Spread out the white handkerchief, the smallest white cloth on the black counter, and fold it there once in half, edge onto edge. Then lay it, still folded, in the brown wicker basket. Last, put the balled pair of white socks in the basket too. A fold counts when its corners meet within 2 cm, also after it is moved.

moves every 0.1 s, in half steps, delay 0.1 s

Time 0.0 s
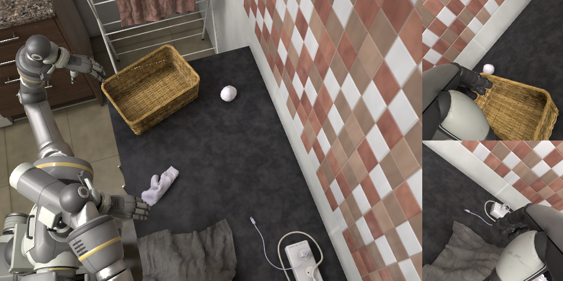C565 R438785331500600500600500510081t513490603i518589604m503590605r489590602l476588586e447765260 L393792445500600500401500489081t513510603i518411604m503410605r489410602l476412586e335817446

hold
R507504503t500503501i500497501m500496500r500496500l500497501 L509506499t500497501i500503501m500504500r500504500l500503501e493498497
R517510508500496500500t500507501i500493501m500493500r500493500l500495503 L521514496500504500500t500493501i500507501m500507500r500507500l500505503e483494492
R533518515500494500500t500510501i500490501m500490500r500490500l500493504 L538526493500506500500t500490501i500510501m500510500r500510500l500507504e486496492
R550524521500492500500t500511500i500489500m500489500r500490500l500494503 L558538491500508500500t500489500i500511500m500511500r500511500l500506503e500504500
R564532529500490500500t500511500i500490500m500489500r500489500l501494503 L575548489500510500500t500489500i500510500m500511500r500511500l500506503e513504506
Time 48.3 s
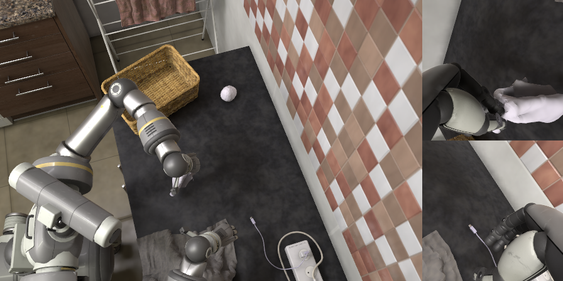C565 R503838323500600500576500565028t512519604i517560606m503560605r490561602l477562592e457813236 L472828378453584529412459475000t511468606i518459605m504459606r489462603l477460592e427782426

hold
hold
hold
hold
R499496506504500502500t500501500i500497500r500498500l500498500 L501496502500506500500
R496490512509500506500t501506499i500495499m500498500 L504492502500512500500
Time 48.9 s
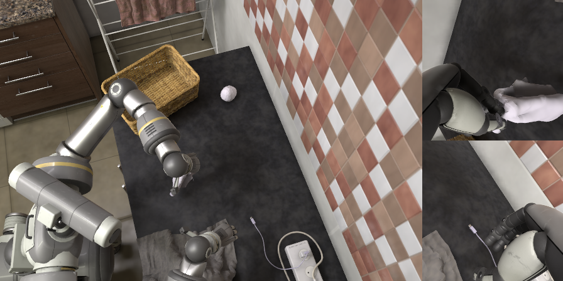C565 R503838323500600500576500565028t512519604i517560606m503560605r490561602l477562592e457813236 L472828378453584529412459475000t511468606i518459605m504459606r489462603l477460592e427782426

R494482520513500513500t500501500i500498500r500499500l500499500 L505486504500520500500
R492478526518498517500r500499500l500499500 L506482506500528500500
R491474531523498519500 L506478506500532500500
R489474535524500520500t500499500i500501500 L506476506500534500500
R488474538525500522500 L506476506500536500500e490504511
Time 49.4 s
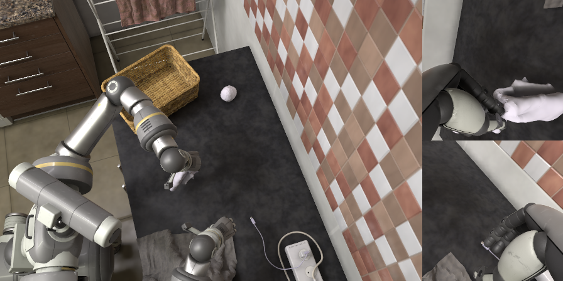C565 R501832330486598516575500566025t513521604i517557606m504558605r490558602l477560592e458814239 L474823380461584539409460497000t511468606i518459605m504459606r489462603l477460592e425781427

R489476540525500522500 L507478507500536500500e489506513
R489478540525500522500 L507478507500536500500e490504511
R486478539524498520500 L506476506500536500500
R485478540524498520500 L505478504500536500500
R486480542525500522500 L506478506500536500500
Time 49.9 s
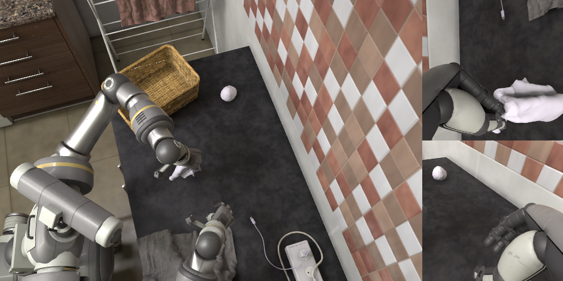C565 R497825341467587537575500567025t513521604i517558606m504558605r490558602l477560592e460817244 L476817382477584550413460527000t511467606i518459605m504459606r489462603l477460592e421782430

R486484542525500522500 L506480506500536500500
R485486544525500522500 L504480507500534500500
R485486544525500522500 L504480507500534500500
R483488545525500522500 L504482507500536500500e493510511
R483488545525500522500 L506484506500536500500e496512512
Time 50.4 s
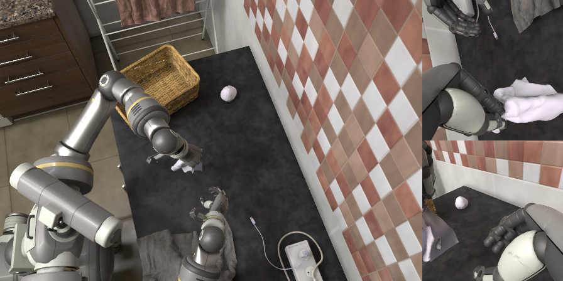C565 R492820354451567555575500567025t513521604i517558606m504558605r490558602l477560592e462824250 L478811384495583555426460554000t511467606i518459605m504459606r489462603l477460592e418782433

R483490548524500520500 L506484506501536502500
R483492545521500520500 L503484505500532500500
R485494540520500518500 L503486505500528500500
R490496530516500514500 L503490505500522500500
R493498519510500508500 L502494503500514500500
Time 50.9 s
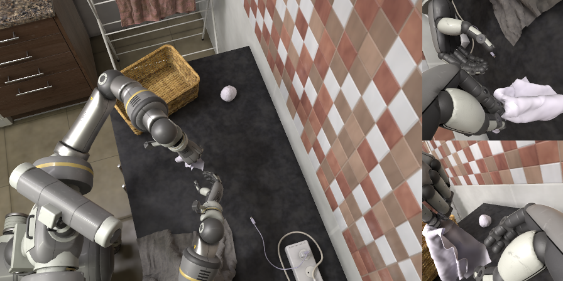C565 R488817366440544567575500567025t513521604i517558606m504558605r490558602l477560592e463831257 L480807385511583554446459574000t511467605i518459605m504459606r489462603l477460592e416784435

L500496500
R497498502 L499498498500502500500
R500500500
hold
hold
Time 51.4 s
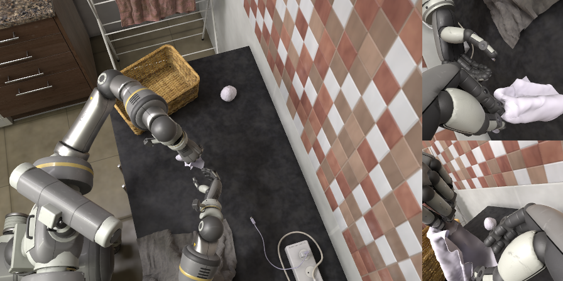C565 R487817368439541568575500567025t513521604i517558606m504558605r490558602l477560592e463833258 L480807385514583554449460576000t511467605i518459605m504459606r489462603l477460592e416784436

hold
hold
hold
hold
hold
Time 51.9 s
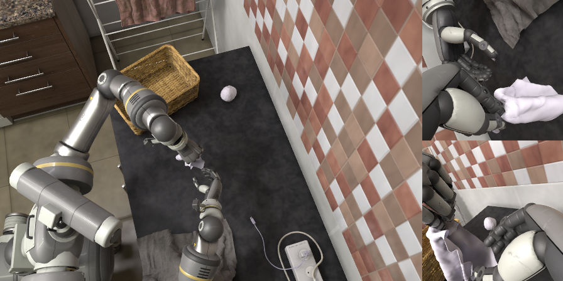C565 R487817368439541568575500567025t513521604i517558606m504558605r490558602l477560592e463833258 L480807385514583554449460576000t511467605i518459605m504459606r489462603l477460592e416784436

hold
hold
R493508511
R484516524
R476522534e502504511
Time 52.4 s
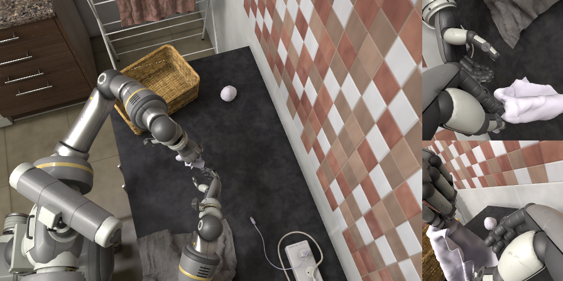C565 R486818369439541568575500567025t513521604i517558606m504558605r490558602l477560592e463833259 L480807385514583554449459576000t511467605i518459605m504459606r489462603l477460592e416784436

R473524536e501504513
R472522534e501506513 L500500500
R472520531e501506513
R478518525
R482514520
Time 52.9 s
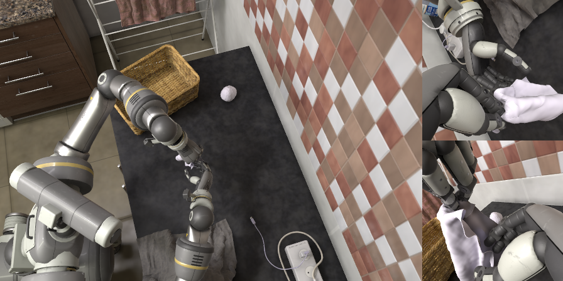C565 R479824378439541568575500567025t513521604i517558606m504558605r490558602l477560592e463835262 L480807386514583554449459576000t511467605i518459605m504459606r489462603l477460592e416784436

R488506512
R496502505
hold
hold
Ri500498500
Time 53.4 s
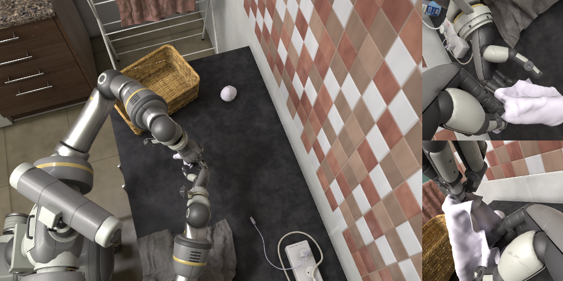C565 R477825380439541568575500567025t513521604i517558606m504558605r490558602l477560592e463835264 L480807386514583554449460576000t511467605i518459605m504459606r489462603l477460592e416784436

Rt500503500i500495500m500496500r500497500l500496500
Rt500505500i500494500m500495500r500496500l500495500
Ri500493500m500495500r500496500l500495500
Rt500504500i500493500m500495500r500496500l500495500
Rt500504500i500493499m500495500r500496500l500495500
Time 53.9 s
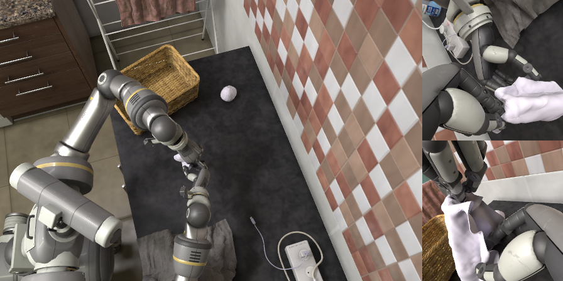C565 R477825380439541568575500567015t513525604i517551606m504553605r490554602l477555592e463835264 L480807386514583554449460576000t511467605i518459605m504459606r489462603l477460592e416784436

Rt500504500i500493499m500495500r500496500l500495500
Rt500504500i500494500m500495500r500496500l500495500
Rt500504500i500495500m500495500r500496500l500495500
Rt500504500i500495499m500495500r500496500l500494500
Rt500504500i500495498m500495500r500496500l500494500
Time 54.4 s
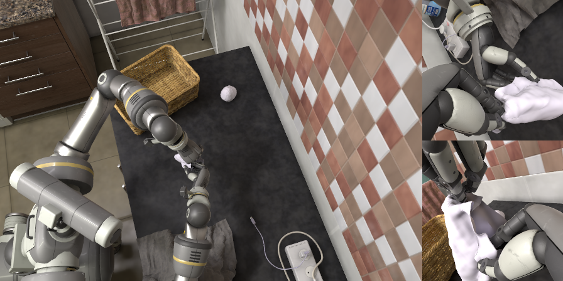C565 R477825380439541568575500567001t513530604i518542606m504546606r490548602l476547592e463835264 L480807386514583554449460576000t511467605i518459605m504459606r489462603l477460592e416784436

Rt500505500m500494500r500496500l501494500
Rt500506500i500497499m500494500r500495500
Rt500507499r500495500
Rt500508499r500495500
Rt501509497i499497499m500496498r500496500
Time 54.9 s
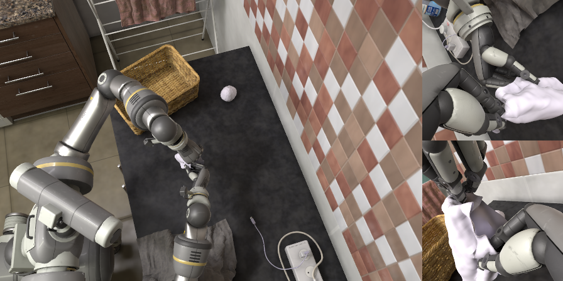C565 R477825380439541568575500567000t512532606i518541605m503540607r490542602l477540592e463835264 L480807386514583554449460576000t511467605i518459605m504459606r489462603l477460592e416784436

Rt501516495i499493498m501495497
Rt502522491i498490496m501493496
Rt502523491i498489496m501493496
hold
Rt503522491
hold
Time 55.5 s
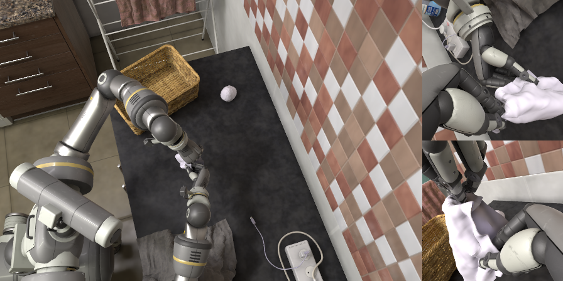C565 R477825380439541568575500567000t511534605i515543606m504540607r490538602l477540592e463835264 L480807386514583554449460576000t511467605i518459605m504459606r489462603l477460592e416784436

hold
hold
hold
hold
hold
